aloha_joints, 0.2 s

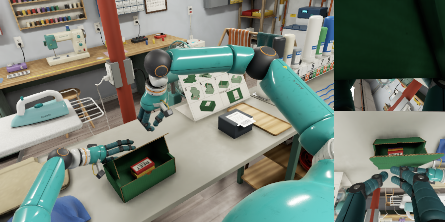R joints 133 49 -77 92 95 -91 -19, 550 -35 260, 32 1 -95, -4 100 -1, 4, tips 0 -11 146, 12 10 146, -12 10 146. L joints 89 49 -54 61 133 -56 -110, 671 50 107, 14 -89 -44, 57 44 -70, 100, tips 0 59 145, 12 -58 147, -12 -58 146. Torso joints 397. Base. Camera -39 253 674, 75 -44 -49, -55 -83 -9
[1.547, 0.855, -0.950, 1.070, 2.317, -0.984, -1.924, 0.80, 0.000, 0.059, 0.145, 0.012, -0.058, 0.147, -0.012, -0.058, 0.146, 2.327, 0.856, -1.344, 1.610, 1.663, -1.588, -0.338, 0.03, 0.000, -0.011, 0.146, 0.012, 0.010, 0.146, -0.012, 0.010, 0.146, 0.397, 0.000, 0.000, 0.000]

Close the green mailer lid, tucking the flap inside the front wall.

[1.546, 0.855, -0.950, 1.071, 2.315, -0.983, -1.926, 0.79, 0.000, 0.059, 0.146, 0.012, -0.056, 0.147, -0.012, -0.058, 0.147, 2.315, 0.699, -1.352, 1.418, 1.658, -1.588, -0.378, 0.04, 0.000, -0.012, 0.146, 0.012, 0.010, 0.147, -0.012, 0.010, 0.147, 0.397, 0.000, 0.000, 0.000]
